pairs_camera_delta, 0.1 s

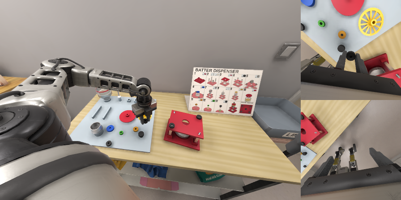R 338 119 173, 0 78 63, 78 40 -49, 110. L -27 109 537, 0 78 63, 85 -34 41, 27. Base. Head 39 39. Camera 531, 0 -78 -63

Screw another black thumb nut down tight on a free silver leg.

R: position x=+0 y=+0 z=+0 | L: position x=+39 y=-17 z=+2 rotation rx=+0.0 ry=-7.0 rz=-5.7 grip=-12 | base forward=+0 left=+0 turn_left=+0.0
